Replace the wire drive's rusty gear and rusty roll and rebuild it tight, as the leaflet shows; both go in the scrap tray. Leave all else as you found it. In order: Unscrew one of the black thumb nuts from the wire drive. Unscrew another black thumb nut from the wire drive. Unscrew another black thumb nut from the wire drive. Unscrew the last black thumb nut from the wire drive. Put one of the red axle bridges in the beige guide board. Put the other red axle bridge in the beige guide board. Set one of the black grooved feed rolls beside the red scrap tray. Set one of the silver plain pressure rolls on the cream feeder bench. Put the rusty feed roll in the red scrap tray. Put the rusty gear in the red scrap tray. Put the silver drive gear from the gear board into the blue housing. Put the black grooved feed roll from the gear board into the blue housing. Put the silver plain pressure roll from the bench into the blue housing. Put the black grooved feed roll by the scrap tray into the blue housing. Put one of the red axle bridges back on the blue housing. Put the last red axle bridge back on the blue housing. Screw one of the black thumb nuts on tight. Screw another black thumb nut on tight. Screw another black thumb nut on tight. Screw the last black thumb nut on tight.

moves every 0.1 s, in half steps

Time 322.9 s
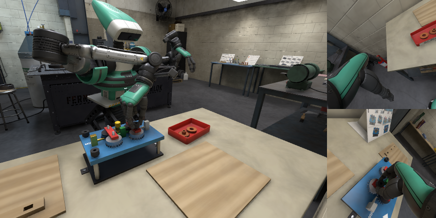C521 R477563370502600500435501424009t515531624i516564625m506545562r490543556l478542551e412505386 L532534506500600500416500554096t515512623i521394624m504394625r487393622l472396602e519523596

R498500500500564504500
R498498500500524504500
hold
hold
R498500500500494500500t503515496i502487496
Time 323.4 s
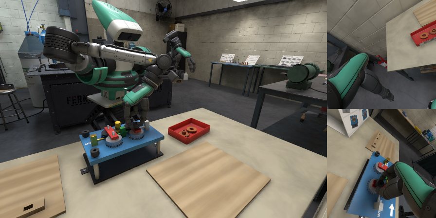C521 R477563370500600501411500454009t515531624i516563625m506545562r490543556l478542551e418503387 L532534506500600500416500554096t515512623i521394624m504394625r487393622l472396602e519524596

R498500500500482500500t501505499i501496499
R498500498500448500500t499500500i500501500
R498500498500414500500t499499500i500501500e445494494
R498500500500396500500t499498500i500502500
R498500500500394500500i500502500
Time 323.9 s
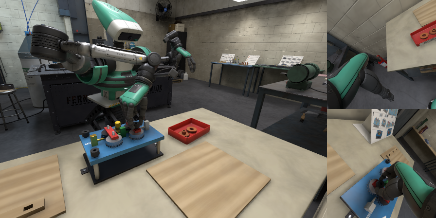C521 R477563370500600501449501414012t516528625i516565625m506545562r490543556l478542551e406503386 L533534506500600500416500554096t515512623i521394624m504394625r487393622l472396602e519524596

R498500500500394500500t499497499i500503500
R498500500500392500500i500501500
R500498500500392500500t499497499
R500498500500394498500t500498500i500501500m500499504r500498503l500499503
R500498500500394498500m500498507r500497504
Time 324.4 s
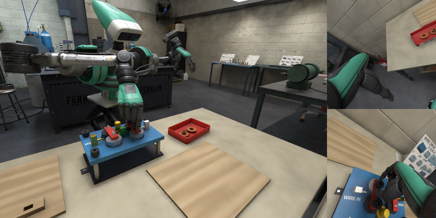C521 R477563370499600501534501406017t515525624i516567625m506545562r490543556l478542551e381515386 L532534506500600500416500554096t515512623i521394624m504394625r487393622l472396602e519524596

R498500500500392498500i499502500m500499508r500498506l501498506
R500500500502394498500m500500507r500500504
R500500498502398498500m500500505r500500503l500500503
R500498498502398498500m500500502r500500502l500500502
R500498498502398498500m500500502r500500502l500500502
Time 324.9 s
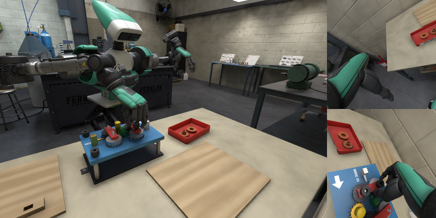C521 R477563370499600500599501483018t515524624i515570625m506543573r490540563l478540558e372523389 L532534506500600500416500554096t515512623i521394624m504394625r487393622l472396602e519524596

R502498500502396498500r500500502
R502498500502394498500r500500502e558462481 Le502500500
R502498500502392500500
R502496498502394500500
R502500502502394500500
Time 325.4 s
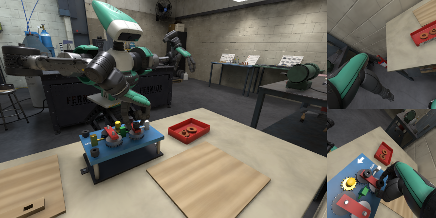C521 R477563370500600499576500565018t515524624i515570625m506543574r490540566l478540559e388515385 L532534506500600500416500554096t515512623i521394624m504394625r487393622l472396602e519524596

R502498502502392500500e608474492
R500498502502392502500
R502498502500392502500
R502500502500394502500e596492511
R502500502500394502500
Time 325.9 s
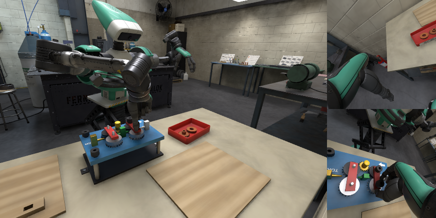C521 R477563370502600500479500598018t515524624i515570625m506543574r490540566l478540559e414511385 L532534506500600500416500554096t515512623i521394624m504394625r487393622l472396602e519523596

R500498502500392502500e571470522 Le500498500
R500500502500396502500e560450530
R500496502498428502500
hold
R498498500500494502500
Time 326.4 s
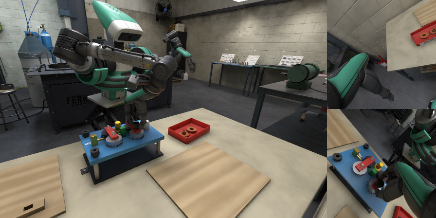C521 R477563370501600501420500560018t515524624i515570625m506543574r490540566l478540559e425504389 L533534506500600500416500554096t515512623i521394624m504394625r487393622l472396602e519523596

hold
R500500500
hold
hold
Rt500504500i500496500
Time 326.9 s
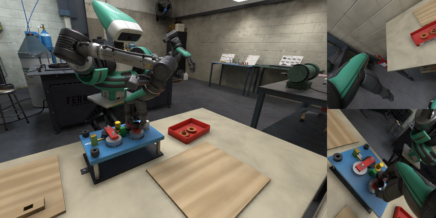C521 R477563370501600501420500560018t515524624i515570625m506543574r490540566l478540559e425504389 L532534506500600500416500554096t515512623i521394624m504394625r487393622l472396602e519523596

hold
Rt500504500i500496500
Rt500504500i500496500
Ri500496500
Rt500501500i499500500
Rt501505498i501494498m500500499
Rt501513496i502487496m500500497r500500497l501500498
Rt502519494i504480493
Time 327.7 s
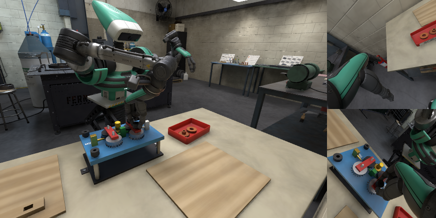C521 R477563370501600501420500560009t515530624i515564625m507544573r490540565l478540559e425504389 L532534506500600500416500554096t515512623i521394624m504394625r487393622l472396602e519523596

Ri503481494m500500497r500500497l501500497
Rt501516495i502483494m500500497r500500497
Rt501510497i501490497m500500497l501500498
Rt500507498i501493498m500500497r500500497l500500498
Rm500500497l500500498
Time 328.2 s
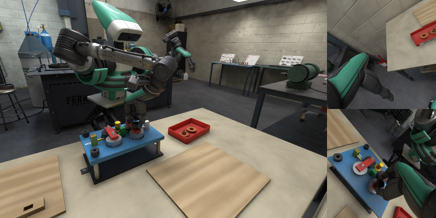C521 R477563370501600501420500560009t515530624i516564625m507544568r490540561l479540555e425504389 L532534506500600500416500554096t515512623i521394624m504394625r487393622l472396602e519523596

Rm500500497r500501497l500500498
R500500500500516500500m500500497r500501497l500501498
R500500500500556500500
R500500500500592500500m500501498r500501498l500501498
R500500498500606500500i501491498m500501498
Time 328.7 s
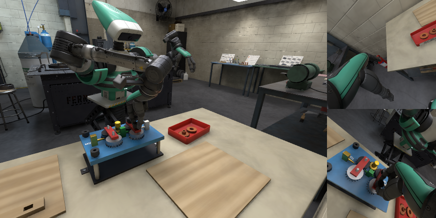C521 R477563370500600501447500585009t514530624i516564625m507544564r490541557l478541552e421506387 L533534506500600500416500554096t515512623i521394624m504394625r487393622l472396602e519523596

R500500500500608500500t502510498i501489497r500501499l500501499e421524479
R500498500500608498500t503512497i502487496r499502499
R500498498500608498500t503514496i502485495
R500500498500608498500t503516495i502484494
R498500500500608498500t503518495i502482494
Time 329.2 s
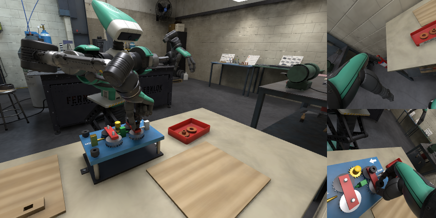C521 R477563370500600500542500591009t515530624i515563625m507545563r490543556l478542551e398512384 L532534506500600500416500554096t515512623i521394624m504394625r487393622l472396602e518523596

R498498500500608498500t503518494
R500498500500608498500
R500500500500608498500i503482494
R500500500500608498500
R500500500500606500500
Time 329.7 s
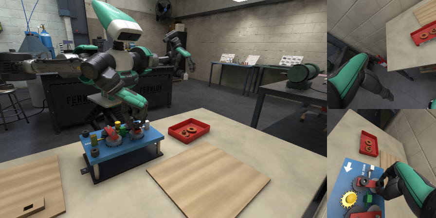C521 R477563370500600501599500514008t515531624i515563625m507545563r490543556l478542551e374521388 L532534506500600500416500554096t515512623i521394624m504394625r487393622l472396602e518523596

R500500500500604500500
R500500502498602500500
R500500502498602500500
R500500500500606500500
R500500500500608502500e562456481
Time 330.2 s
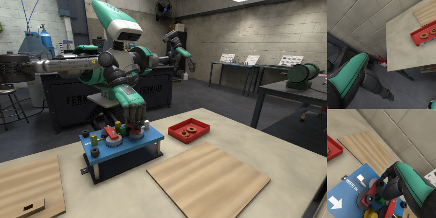C521 R477563370501600501569500428008t515531624i515563625m507545563r490543556l478542551e374521388 L532534506500600500416500554096t515512623i521394624m504394625r487393622l472396602e518523596

R500500500498610502500
R500500500498610502500e599440483
R500500500500608504500
R500498500500608504500e606446498
R500500500500610504500
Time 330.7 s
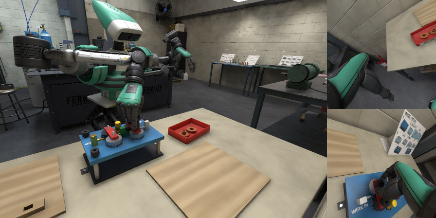C521 R477563370502600501477502403008t513531623i516563625m507545563r490543556l478542551e398508385 L532534506500600500416500554096t515512623i521394624m504394625r487393622l472396602e519523596

R500498500500610504500e600474509
R498498502500610504500t508518494
R498498502500598504500e574482516
R500498502500560502500t512518495
R502498500500522500500
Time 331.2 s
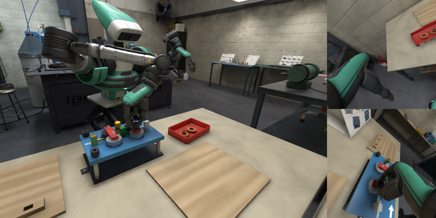C521 R477563370500600501413500451007t508531623i516562625m507545563r490543556l478542551e417503387 L532534506500600500416500554096t515512623i521394624m504394625r487393622l472396602e519523596

Rt514517495
hold
Rt510512497i501488496
R502496498t503504499i500497499
Rt500499500i500501500
R502496498t500499500i500501500
R502494500t501498500i500501500
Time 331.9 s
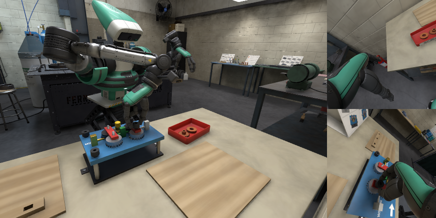C521 R477563370500600501411500454010t507530623i516565625m507545563r489543556l478542551e417503387 L532534506500600500416500554096t515512623i521394624m504394625r487393622l472396602e518523596

Rt501498500i500502500
R500494500t501496500i500503500
R500486500500496500500t501497500
R498478498500484500500t502497501m500499503r500498502l500499502
R487476487500450500500t504498501i500501500m500499507r500499504l500499503e453486497
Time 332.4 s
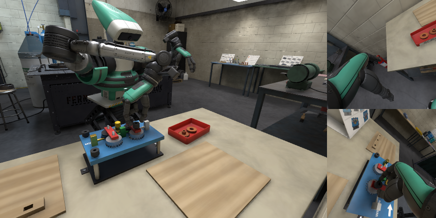C521 R477560370500600501413500450015t509526623i515568625m507544563r490543556l478542551e416502387 L533534506500600500416500554096t515512623i521394624m504394625r487393622l472396602e518523596

R475478477500416500500t505499501m500498507r500498507l501498506e419492493
R468484467500400500500t504499501i500501500m499500506l501499504
R464494464500396500500m500500502r500500504l500500503
R464500462500394500500t501500500m500500502r500500502l500500502
R464502462500394500500t501500500m500500502r500500502
